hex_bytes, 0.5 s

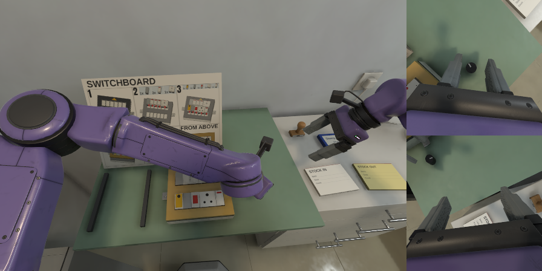R 327 418 334, -49 87 11, 20 0 98, 94. L 154 473 239, 41 84 36, 65 0 -76, 45. Base. Camera 552, 0 76 66, 100 0 0

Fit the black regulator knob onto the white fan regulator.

8008008008008008000087067FD981800800800868800800800
